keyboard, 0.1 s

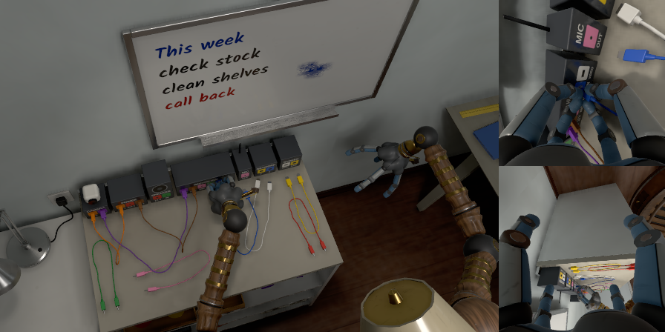R 532 1660 870, -50 86 -6, -52 -36 -77, 195, tips 0 -110 179, 109 0 179, 0 109 179, -109 0 179. L -39 1697 820, -19 63 75, 91 41 -11, 13, tips 0 21 177, 11 1 172, -1 -11 172, -19 -4 177. Base. Camera 1755, 4 88 47, 100 -4 0

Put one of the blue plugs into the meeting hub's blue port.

L> w1 x12 thumb 0 -4 -2 index -3 0 -2 middle 0 3 -1 ring 3 1 -2
